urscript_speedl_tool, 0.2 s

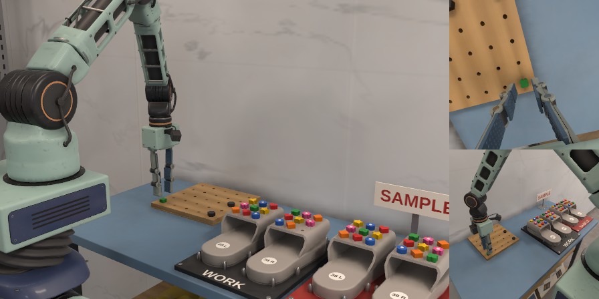R -182 474 1403, 0 100 -1, -61 -1 -79, 32. Base. Camera 536, 0 25 97, 100 1 0

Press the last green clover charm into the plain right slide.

speedl(in_tool([0.000, 0.000, 0.000, 0.00, 0.00, 0.00]), a=5)
rq_move(195)
set_base([0.000, 0.000, 0.00])
